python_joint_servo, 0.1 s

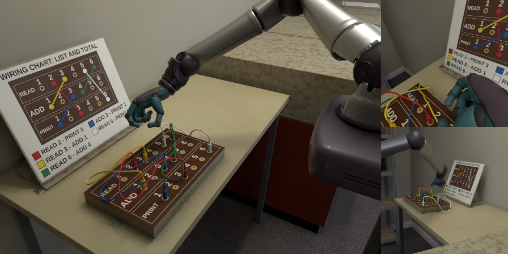R joints 41 76 55 85 2 30 -36, 596 125 145, -31 59 -74, 89 46 0, 10, tips 17 29 106, 17 65 108, 6 43 74, -10 40 66, -21 39 60. Torso joints 793. Base. Camera 94 694 612, 44 -73 -52, -85 -52 0
arm.servo_j([0.718, 1.319, 0.961, 1.485, 0.034, 0.520, -0.625])
arm.gripper.move(0.010)
arm.move_thumb(0.017, 0.029, 0.106)
arm.move_index(0.017, 0.065, 0.108)
arm.move_middle(0.006, 0.043, 0.074)
arm.move_ring(-0.010, 0.040, 0.066)
arm.move_little(-0.021, 0.039, 0.060)
torso.move(0.793)
base.move(0.000, 0.000, 0.000)

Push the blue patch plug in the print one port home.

arm.servo_j([0.795, 1.209, 0.985, 1.748, 0.109, 0.211, -0.527])
arm.move_index(0.018, 0.065, 0.108)
arm.move_middle(0.006, 0.044, 0.073)
arm.move_ring(-0.010, 0.041, 0.065)
